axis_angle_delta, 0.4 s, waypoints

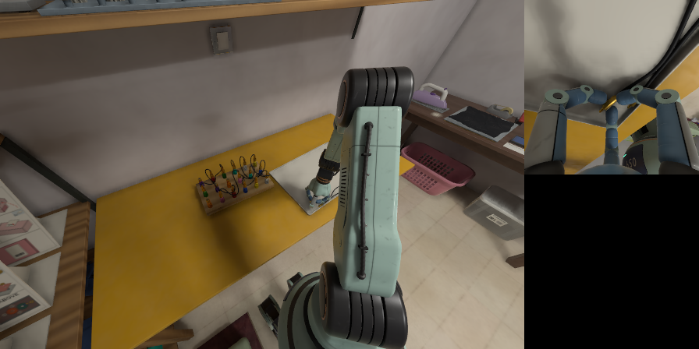R 269 -281 6, -6 12 -99, -99 8 7, 17, tips 0 -16 132, 14 8 131, -14 8 133. Base. Head -34 49. Camera 38 167 713, 55 -37 -75, -56 -83 0

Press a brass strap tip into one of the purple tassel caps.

position: 0.0 0.4 0.0; rotation: 0.01 -0.01 -1.00 12.1; gripper: 2.1; thumb: 0.0 0.0 0.0; index: 0.7 0.3 0.5; middle: -0.1 0.0 0.0
base: 0.0 0.0 0.0
head: 0.1 0.0
